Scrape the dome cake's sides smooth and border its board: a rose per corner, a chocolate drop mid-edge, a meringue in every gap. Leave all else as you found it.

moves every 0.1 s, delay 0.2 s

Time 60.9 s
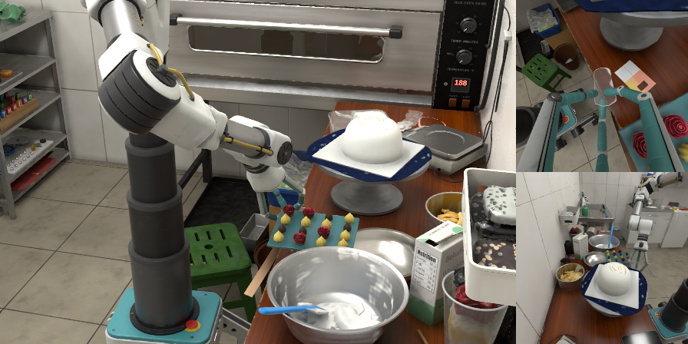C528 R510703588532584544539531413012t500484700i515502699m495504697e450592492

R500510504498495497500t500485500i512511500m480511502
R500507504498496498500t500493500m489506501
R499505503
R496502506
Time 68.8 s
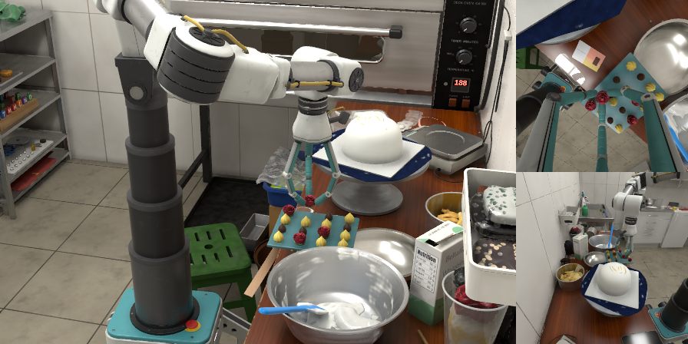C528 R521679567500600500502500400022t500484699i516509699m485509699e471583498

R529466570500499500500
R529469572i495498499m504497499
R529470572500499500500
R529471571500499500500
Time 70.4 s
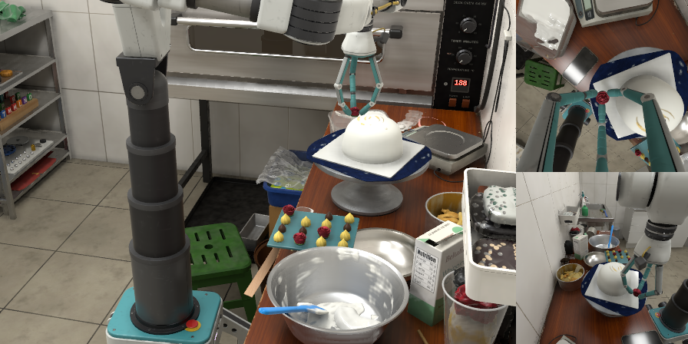C528 R554664644500600499506499400022t500484699i515509699m484509700e518582563

hold
R499504501500500500500i496496498
hold
hold
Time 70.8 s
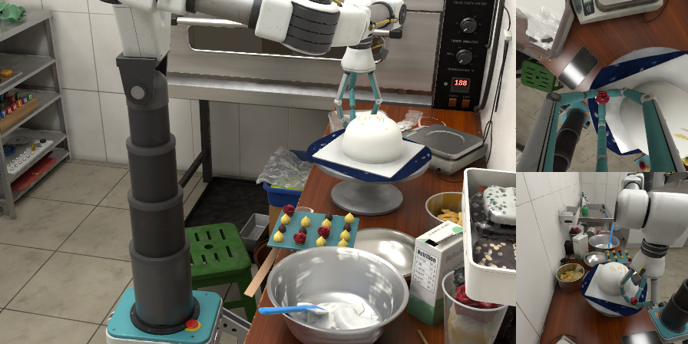C528 R554672644500600500507500400022t500484699i515509699m484509700e517586564

hold
Rt500502500i497498500m504498499
Rt500501500i499499500m501499500
Rt500499500i501500500m499500500
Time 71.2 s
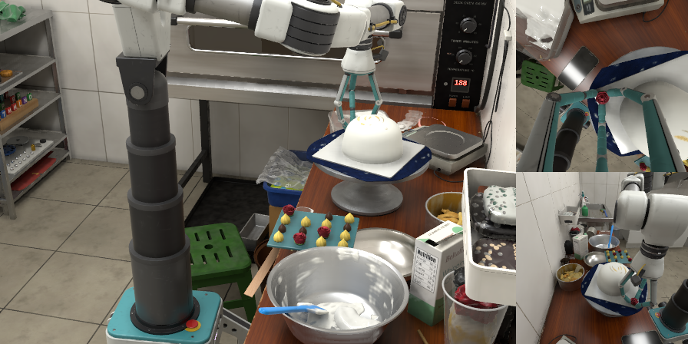C528 R554673644500600500507500400022t500484699i515509699m484509699e517587564

Ri501501500m499501500
Rt500498500i502501500m498501500
Rt500497500i502501500m498501500
Rt500496500m498501500
hold
R499496501
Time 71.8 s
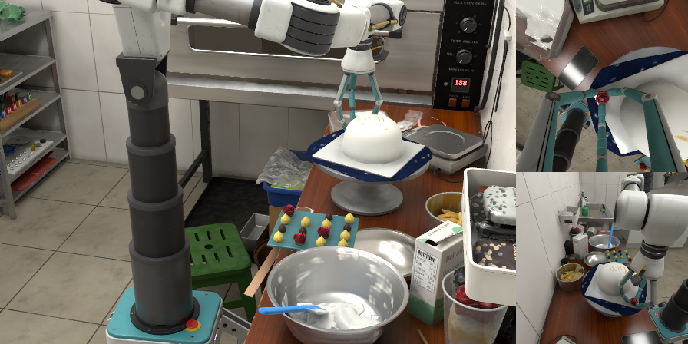C528 R554673644500600500507500400027t500481700i518510700m482510700e517587564

R499486501i500501500
R499472501
R498455498
R494445493
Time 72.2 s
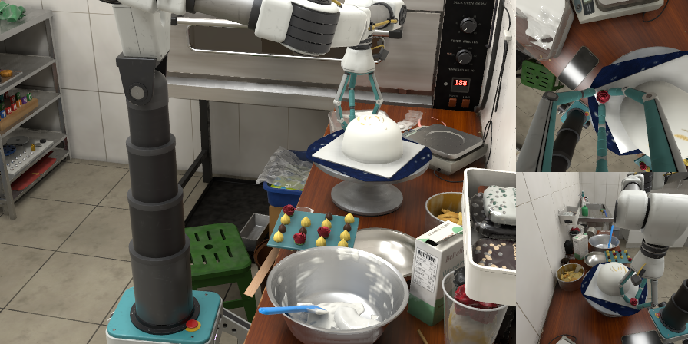C528 R554672644500600500507500400030t500478700i519510700m481511700e517586564

R488448481
R480460468500501500500
R471480454
R465496443
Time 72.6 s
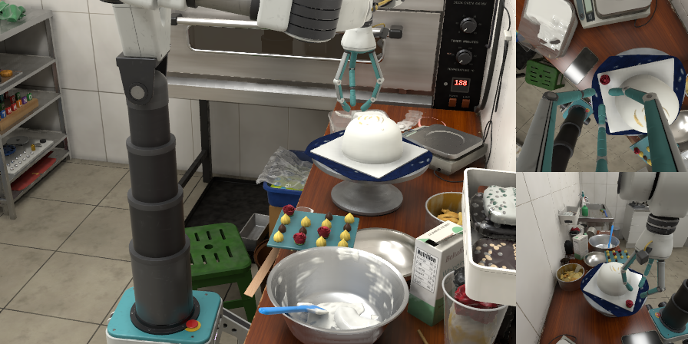C528 R553657642500600500507500400030t500478700i518511700m481511700e518578560

R461508437499501501500
R460513435499502501500
R460515435
R460516436
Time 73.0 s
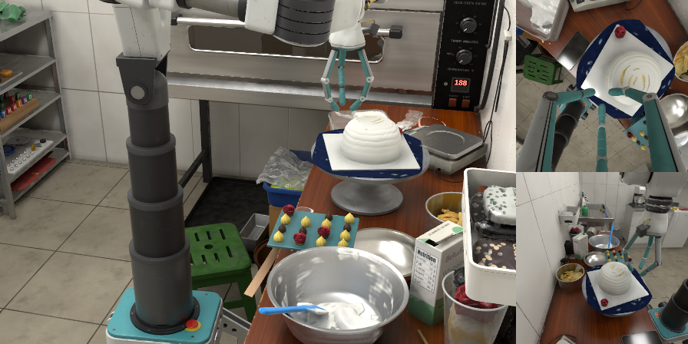C528 R543653625501600500506500400030t500478700i518511700m481511700e512576541

R460516436500501501500
R460516436
R460516435
R460517436499501501500
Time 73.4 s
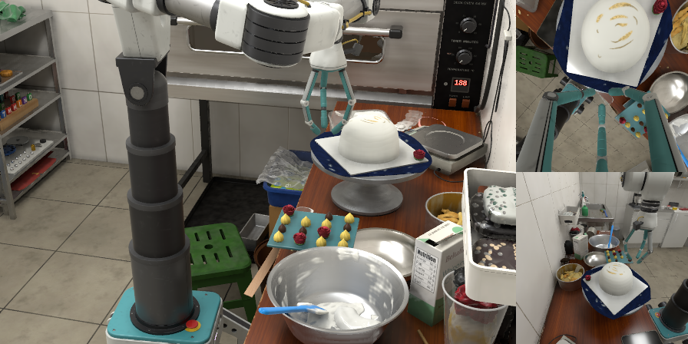C528 R530658603501600500504500400030t500478700i518511700m481511700e499578520

R461520438499502500500
R464525443
R471533456
R480539469e466505483
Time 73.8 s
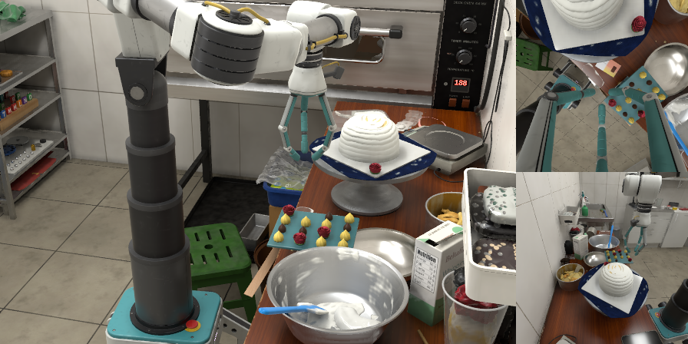C528 R518664581500600500503500400030t500478700i518511700m481511700e479579502

R489539484
R496534493
R498522499
hold
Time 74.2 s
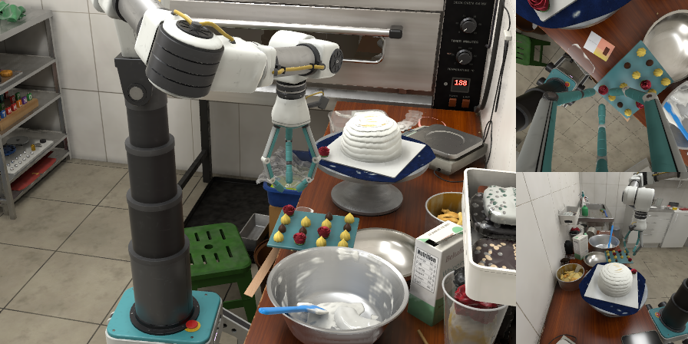C528 R510676568500600500502500400030t500478700i518511700m481511700e467580495

hold
R499500502
hold
hold
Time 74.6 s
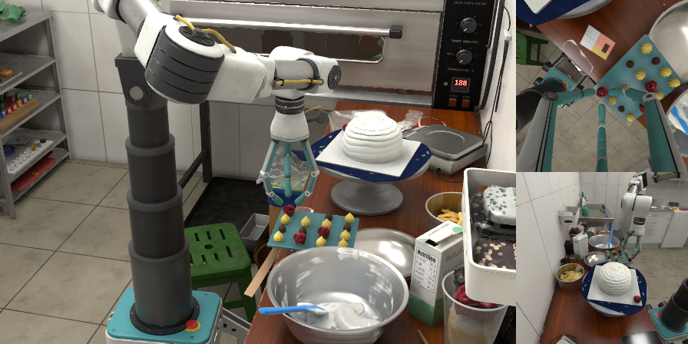C528 R510682567500600500502500400030t500478700i518511700m481511700e466583495

hold
hold
R499504501t500498500i502501500m499501500
R499510501
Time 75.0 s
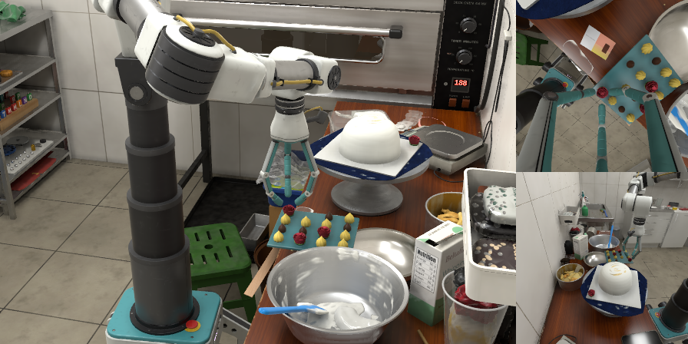C528 R510682568500600500502500400030t500478700i518511700m481511700e466583496

R499515501t500499500
R500515501
R500513501
R499509501500501500500
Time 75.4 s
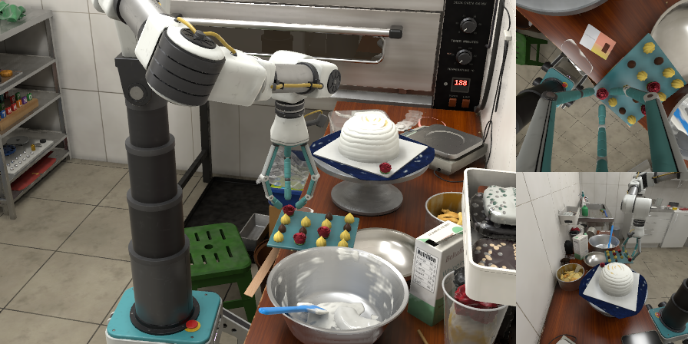C528 R510685568500600500502500400034t500476700i520512700m480512700e467584496

hold
hold
R499499501500500500500
hold
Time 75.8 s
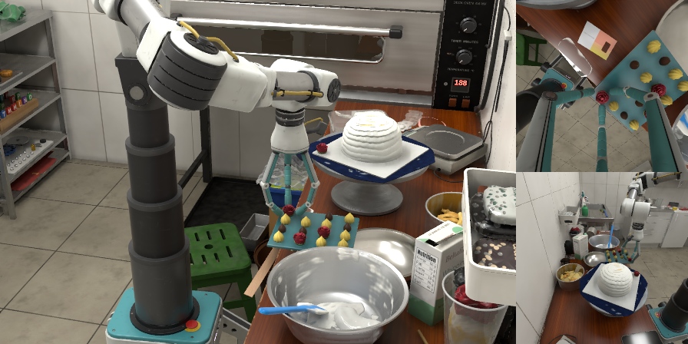C528 R510689568500600500501500400034t500477700i520512700m480512700e467586497

hold
hold
hold
Rt500503500i498498500m502498500
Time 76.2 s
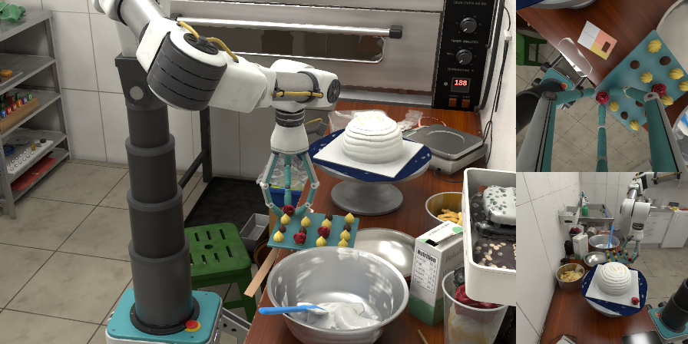C528 R510689568500600500501500400034t500477700i520512700m480512700e467586496

Rt500505500i496497500m505497500
Rt500505500i496497500
Rt500505500i495497500m505497500
Rt500505500i495498500m505497500
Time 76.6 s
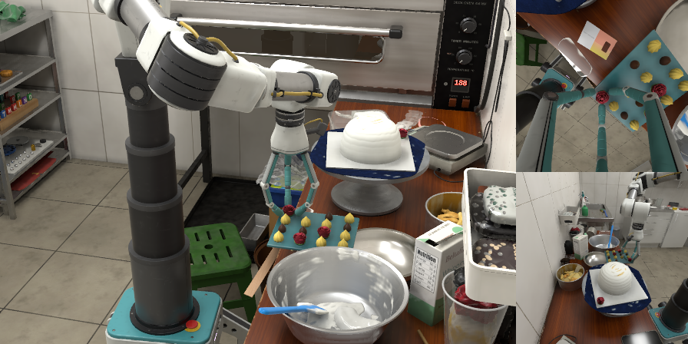C528 R510689568500600500501500400029t500479700i519511700m482510700e467586496

Rt500501499i498499499m502499499
Rt500504499i495497498m505497498
hold
Rt500504499
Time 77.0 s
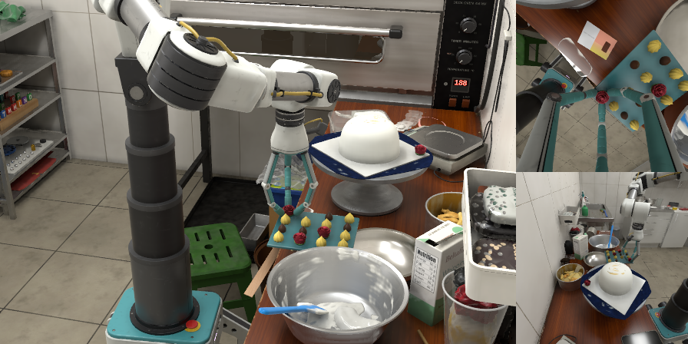C528 R510689568500600500501500400022t500483700i516509700m485509700e467585496

R499498502
R500495502
R500486502
R501474502
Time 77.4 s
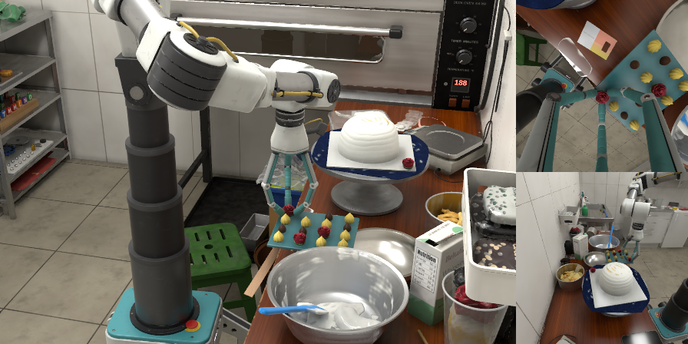C528 R510689568500600500501500400022t500483700i516509700m485508700e467585496

R507456506500499500500
R516443512500498500500
R531441522500495500500
R544447531500493500500e540483520
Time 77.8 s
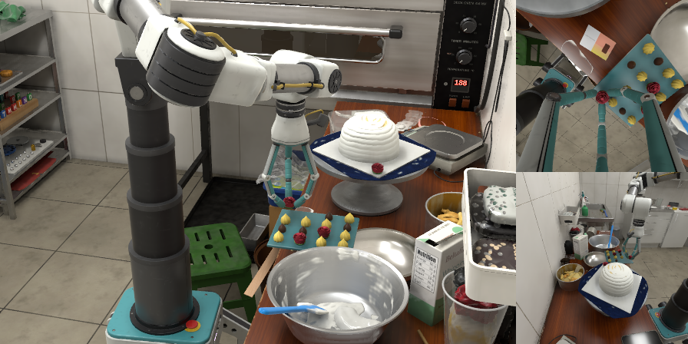C528 R511682568500600500501500400022t500483700i516509700m485508700e467583496

R555459539500492500500
R561468543500492500500
R564474545500492500500
R565476546500491500500
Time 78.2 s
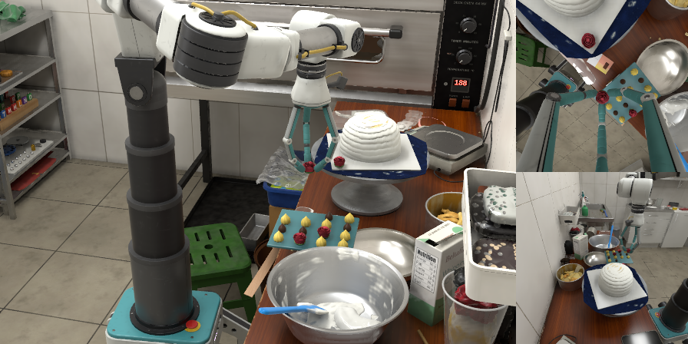C528 R523664576500600500508500400022t500483700i516509700m485508700e478578502

R565476545500491500500
R565476546500491499500
R565476545500491499500
R565477546500491499500
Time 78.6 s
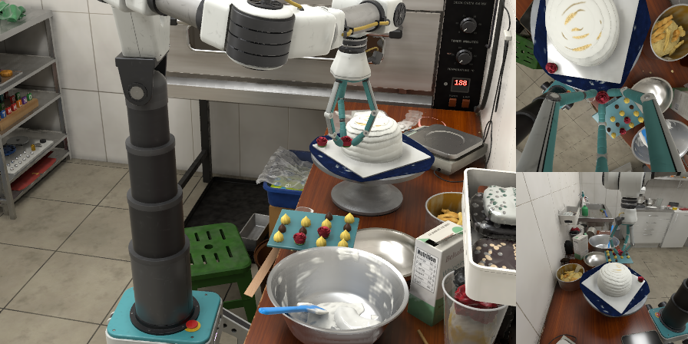C528 R545656591499600500518500402022t500483700i516509700m485508700e497576517

R565479545500491499500
R564483545500491499500
R560496542500492499500
R553512538500493498500
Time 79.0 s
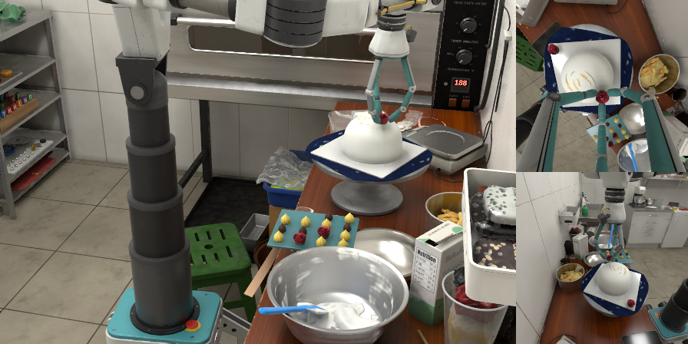C528 R566649606499600500528500404022t500483700i516509700m485508700e511573537

R540534528500495498500
R527550519500496498500
R514555509
R506551504
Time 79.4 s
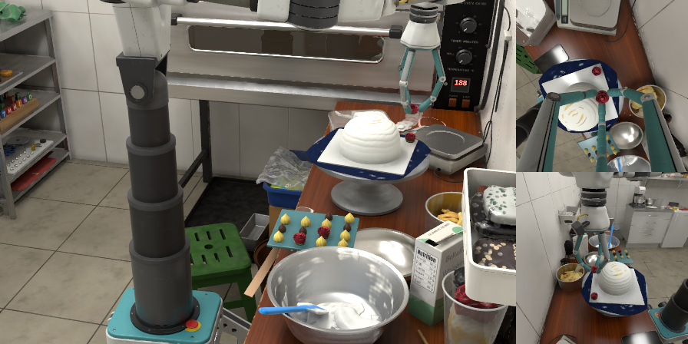C528 R585651619499600500536501407022t500483700i516509700m485508700e518573560

R501540501
R499529500
R498516501
R499507501
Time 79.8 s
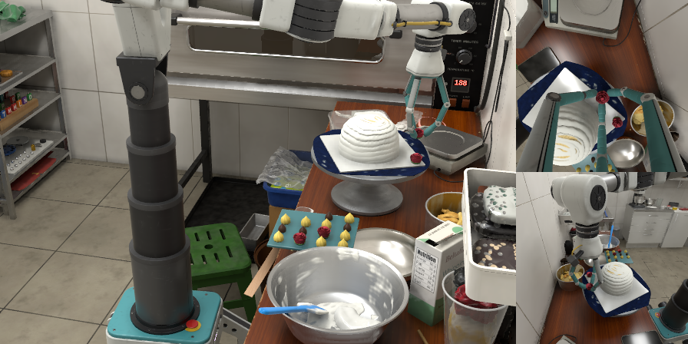C528 R589668621500600500538500407022t500483700i516509700m485508700e518582567

hold
hold
hold
hold
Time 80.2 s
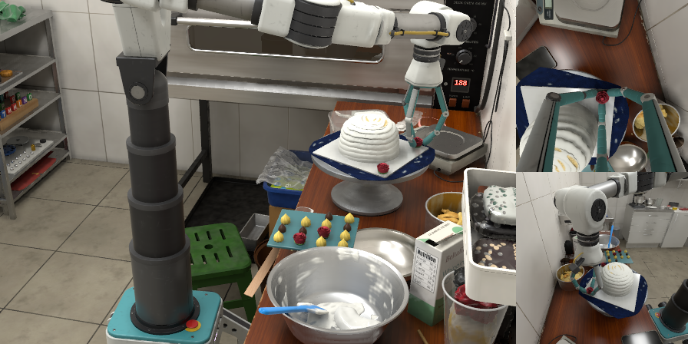C528 R589673621500600500538500407022t500483700i516509700m485508700e518584568

Rt500503499m506498498
hold
hold
hold
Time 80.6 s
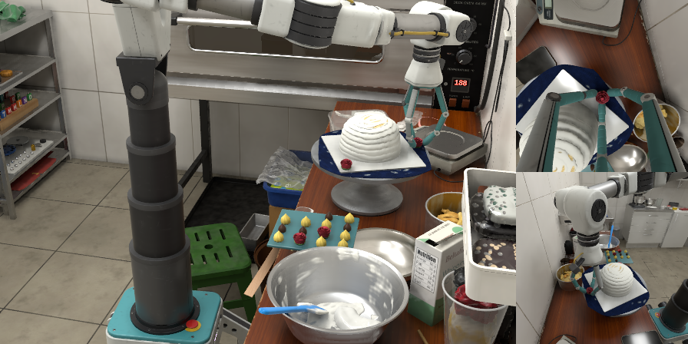C528 R589673621500600500538500407022t500483699i516509700m485509700e518584568

hold
hold
hold
hold
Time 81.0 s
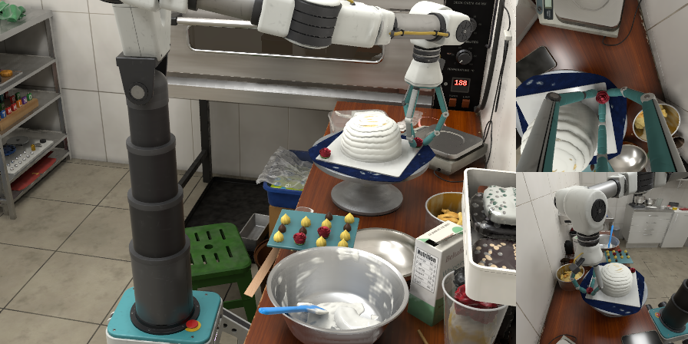C528 R589673621500600500538500407022t500483699i516509700m486509700e518584568

Rm504497498
hold
hold
hold
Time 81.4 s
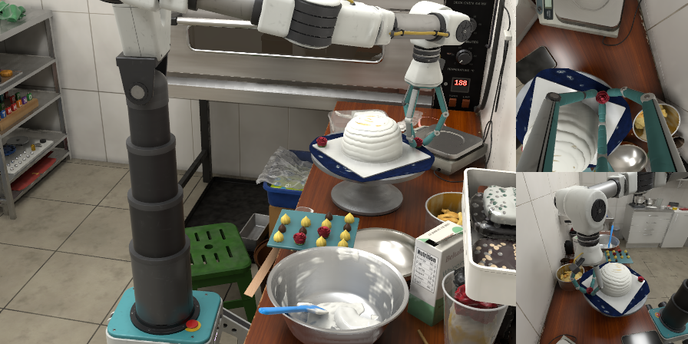C528 R589673621500600500538500407022t500483699i516509700m486509699e518584568

hold
hold
hold
hold
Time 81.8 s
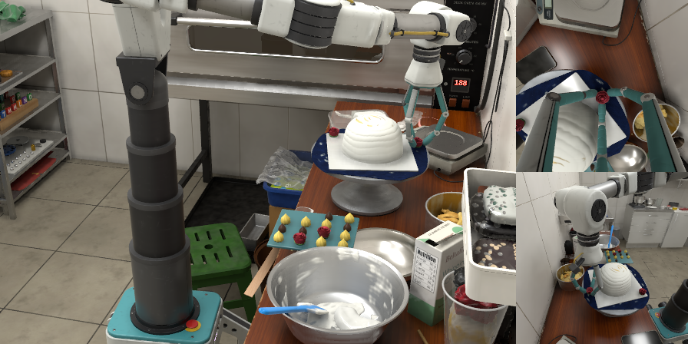C528 R589673621500600500538500407022t500483699i516509700m486509699e518584568

hold
hold
hold
hold
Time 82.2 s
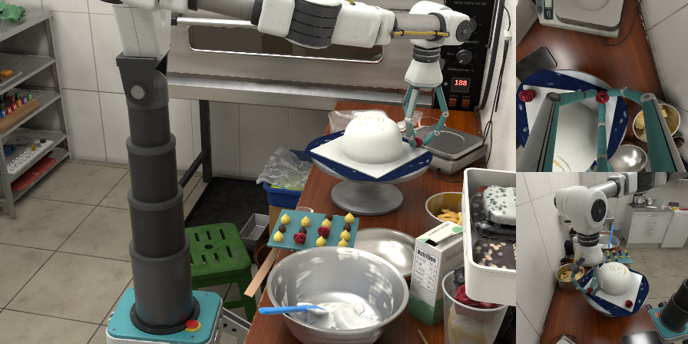C528 R589673621500600500538500407022t500483699i516509700m486509699e518584568

hold
hold
hold
hold
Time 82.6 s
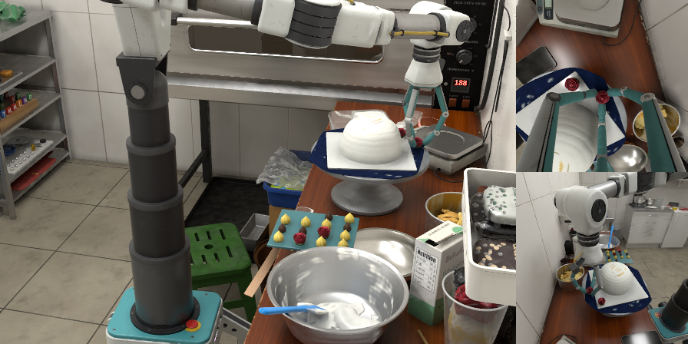C528 R589673621500600500538500407022t500483699i516509700m486509699e518584568

hold
hold
hold
hold
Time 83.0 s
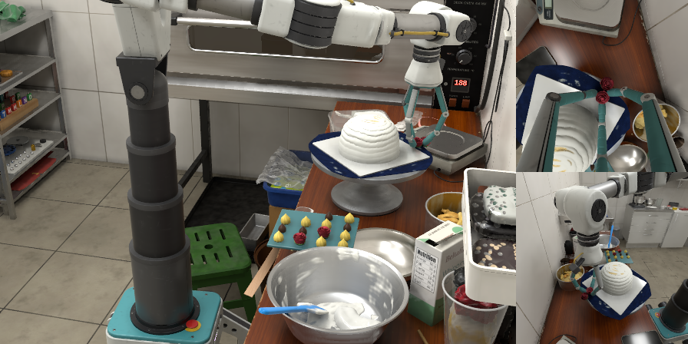C528 R589673621500600500538500407022t500483699i516509700m486509699e518584568

hold
hold
R504486502
R509473503
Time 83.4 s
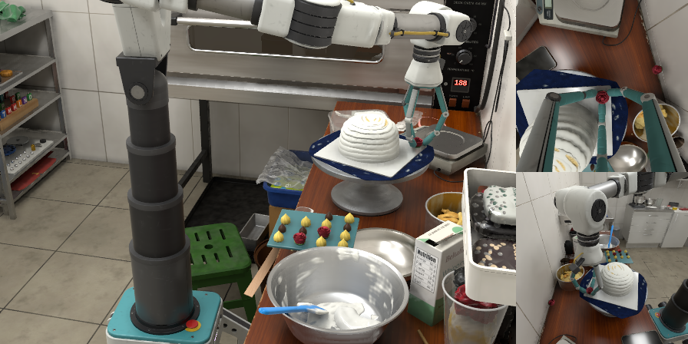C528 R589673621500600500538500407022t500483699i516509700m486509699e518584568

R513460504
R513455504
R511459503i494498498m503497499
R508466503
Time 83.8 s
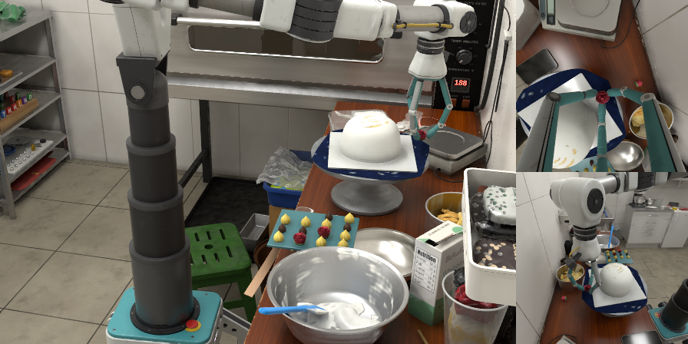C528 R591666621500600500538500407022t500483699i516509700m486509699e519581569

R504478502
hold
Ri496497499m505498499
hold
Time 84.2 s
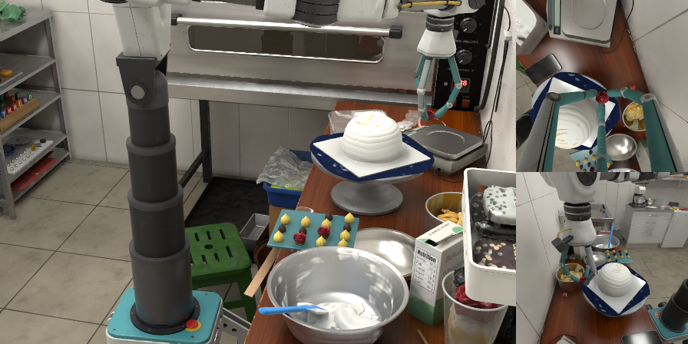C528 R595655622500600500538500407022t500483699i515510699m485508699e520574572

hold
hold
hold
hold
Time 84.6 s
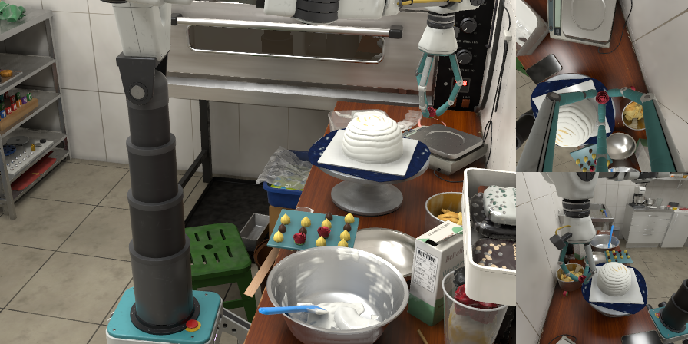C528 R595654622500600500538500407022t500483699i515509699m485508700e520574572

hold
hold
hold
hold
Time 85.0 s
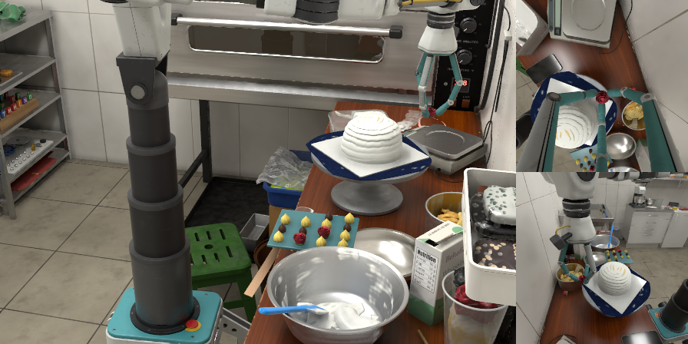C528 R595654622500600500538500407022t500483699i515509699m485508700e520574572

Ri496496498
hold
hold
hold
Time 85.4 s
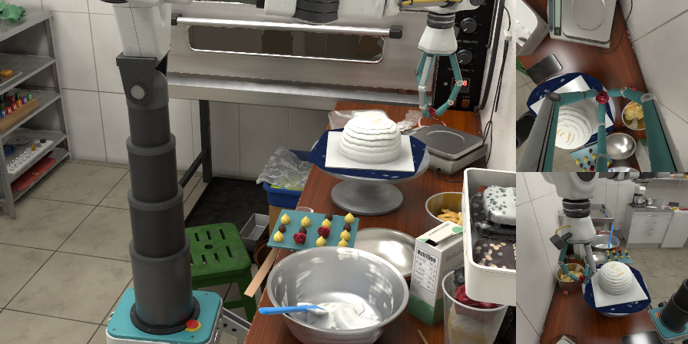C528 R595654622500600500538500407022t500483699i515509699m485508700e520574572

hold
hold
hold
hold
